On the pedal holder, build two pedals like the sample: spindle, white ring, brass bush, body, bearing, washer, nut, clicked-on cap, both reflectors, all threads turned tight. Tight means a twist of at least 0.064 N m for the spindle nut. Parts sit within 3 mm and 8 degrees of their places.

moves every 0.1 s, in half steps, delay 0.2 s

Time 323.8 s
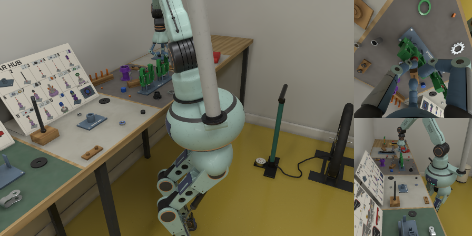C530 R474624629500600500463500407012t500503645i517509608m484510609e481507561

R498508499498614499500t500494503
R498508499498614499500t500494504
R498506499500616500500t500493504
R501506498500616500500
R501508498500616500500t500493504
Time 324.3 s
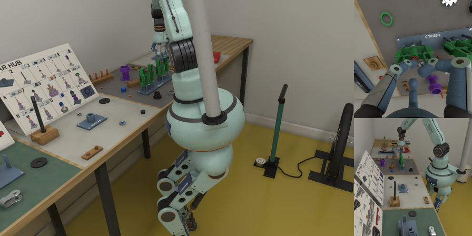C530 R474624629500600500401500483011t500502645i517509608m484510609e481507561

R500508500500616500500t500493504
R499508502498614499500
R499508502497612501500t500493504
R500508500500612500500
R500508500500616500500
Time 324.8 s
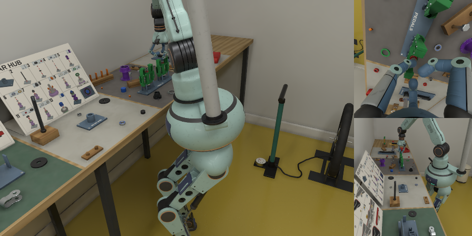C530 R474624628500600500436500577010t500501646i517509608m484510609e481507561

R500508500500616500500t500493504
R500508500500614500500
R500508500500614500500
R500508500500614500500
R500508500500614500500
